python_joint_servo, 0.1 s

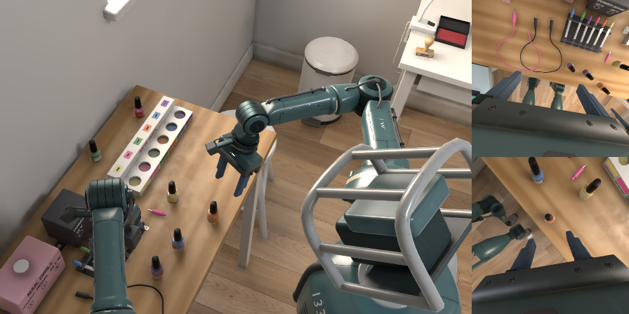R joints 69 76 -70 118 91 -77 -21, 406 -293 124, 13 24 -96, 88 -48 0, 61. L joints 104 15 -91 74 -78 96 -120, 512 39 244, 0 0 -100, 0 -100 0, 110. Torso joints 367. Base. Camera 153 469 1234, 19 -59 -78, -93 -35 5
right.servo_j([1.212, 1.327, -1.229, 2.058, 1.594, -1.341, -0.364])
right.gripper.move(0.061)
left.servo_j([1.814, 0.254, -1.586, 1.291, -1.357, 1.679, -2.095])
left.gripper.move(0.110)
torso.move(0.367)
base.move(0.000, 0.000, 0.000)

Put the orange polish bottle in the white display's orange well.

right.servo_j([1.155, 1.344, -1.242, 2.017, 1.621, -1.240, -0.523])
right.gripper.move(0.046)
